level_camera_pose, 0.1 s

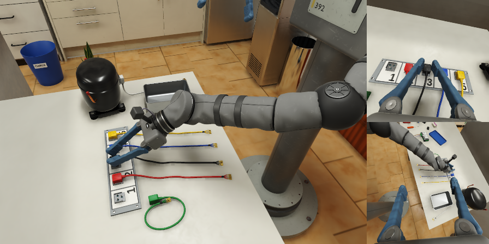R 115 268 694, -17 73 -66, -95 -30 -9, 124. L -194 575 439, -82 53 -23, -27 0 96, 21. Camera 623, 0 71 71, 100 -1 0
R529567424483573434405470491124 L452644360418553477473500596021

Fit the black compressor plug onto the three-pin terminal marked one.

L452642360418553477473500596000
